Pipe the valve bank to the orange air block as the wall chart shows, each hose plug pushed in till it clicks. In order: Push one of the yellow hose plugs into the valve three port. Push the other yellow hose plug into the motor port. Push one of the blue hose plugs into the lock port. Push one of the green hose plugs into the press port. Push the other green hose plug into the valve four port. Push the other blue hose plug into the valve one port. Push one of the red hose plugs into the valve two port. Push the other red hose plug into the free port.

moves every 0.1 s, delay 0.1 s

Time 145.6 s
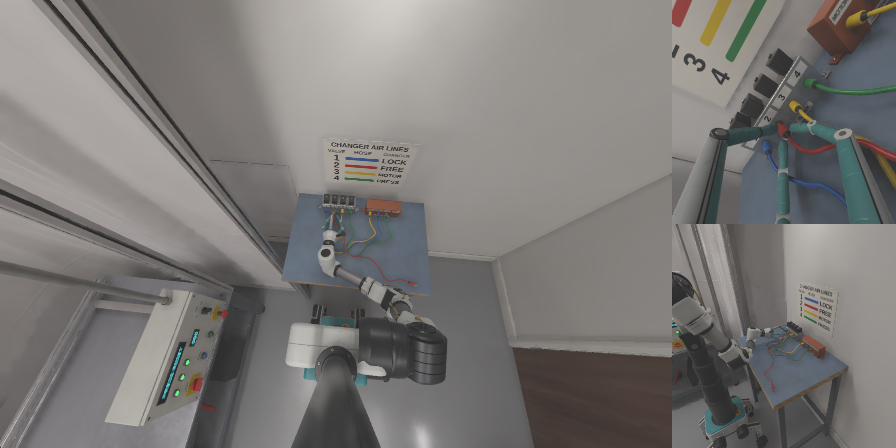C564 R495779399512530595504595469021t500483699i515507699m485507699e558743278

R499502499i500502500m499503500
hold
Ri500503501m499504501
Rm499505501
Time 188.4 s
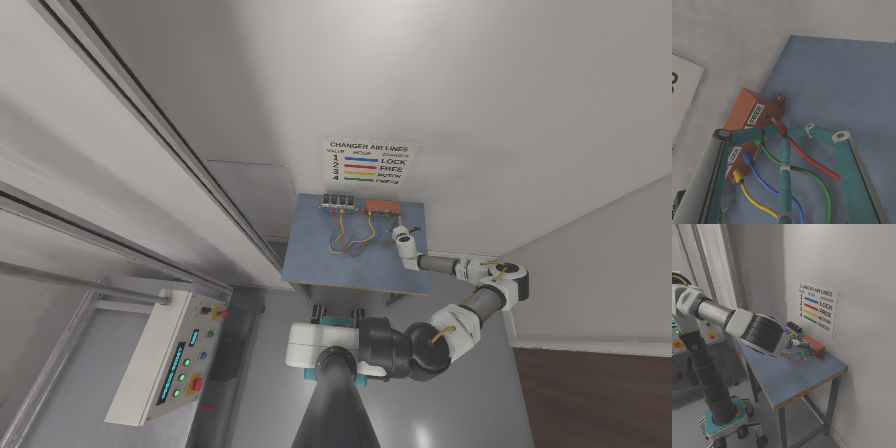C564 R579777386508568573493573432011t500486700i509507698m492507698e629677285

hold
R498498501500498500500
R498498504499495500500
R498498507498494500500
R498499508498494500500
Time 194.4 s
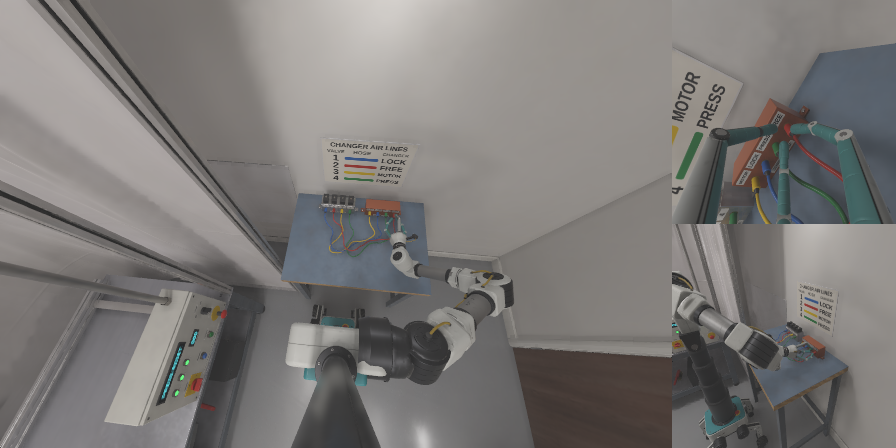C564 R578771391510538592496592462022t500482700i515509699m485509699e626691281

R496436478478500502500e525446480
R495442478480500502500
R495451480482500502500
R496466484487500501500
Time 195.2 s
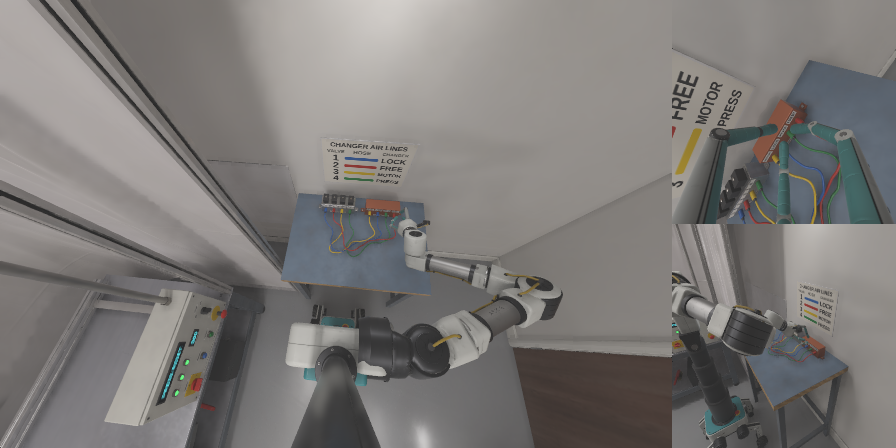C564 R577746380508567574493575434022t500482700i515509699m485509699e637667272

hold
hold
hold
hold
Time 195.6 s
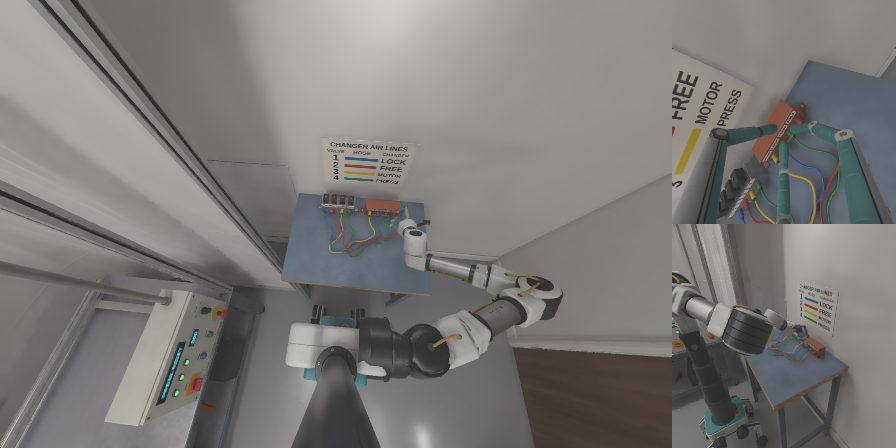C564 R577745380508567574493574433022t500482700i515509699m485509699e637667272

hold
hold
hold
hold
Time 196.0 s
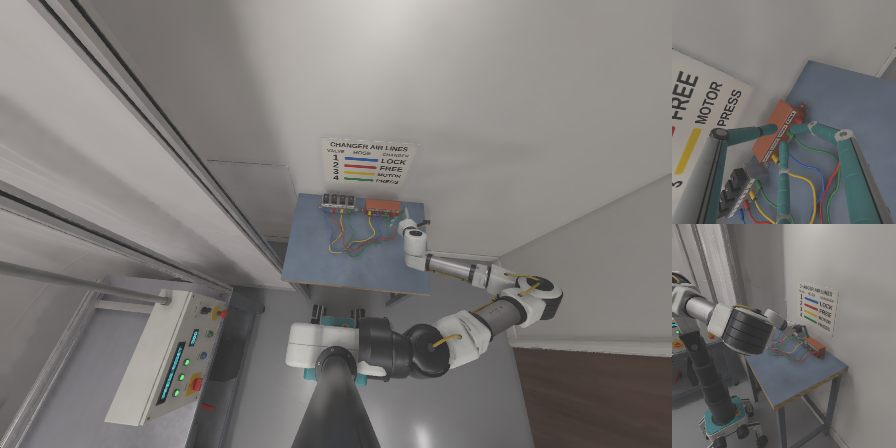C564 R577745380508567574493574433022t500482700i515509699m485509699e637667272

done
